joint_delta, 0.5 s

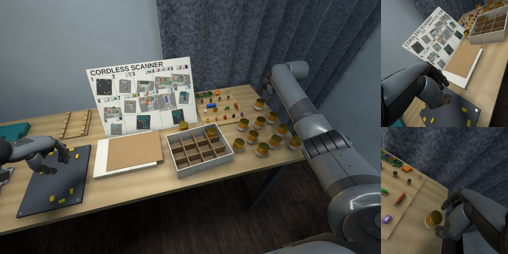R joints 41 42 -7 52 38 -59 3, 707 -526 87, 0 -1 -100, 98 -20 0, 27, tips 17 16 123, 26 76 125, 6 43 75, -13 40 66. L joints 31 114 -50 137 82 -27 18, 465 305 164, -2 1 -100, -87 50 2, 20, tips 16 -29 123, 25 -65 125, 6 -65 125, -13 -40 67. Torso joints 658. Base. Camera 127 -18 612, 66 -15 -74, -22 -97 0

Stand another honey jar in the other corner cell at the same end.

R530480482425502545480506t500496500i500504500m500500500r500500500 L500500500500500500500499t500500500i500500500m500500500r500500500 B500500500
